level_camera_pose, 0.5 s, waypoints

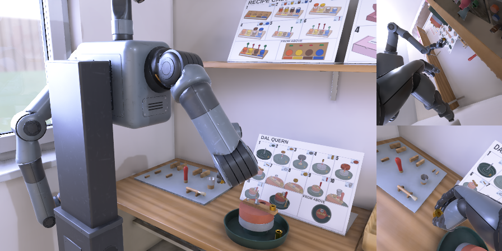R 131 481 1131, -31 94 -10, 51 26 82, 19, tips 16 28 124, 25 63 125, 6 64 125, -14 43 57. L -373 500 1178, 33 -32 89, -89 22 41, 96, tips 17 13 122, 29 -106 123, 6 -107 125, -18 -107 121. Base. Camera 614, 0 23 97, 100 0 0
R533620533469594490551526582019t500500500i500500500m500500500r500500500 L407625544533468589411522541096t500500500i500500500m500500500r500500500 B500500500

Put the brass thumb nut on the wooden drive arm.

R549613507490599496535507594004t503514497i499491497m500493497r500501499
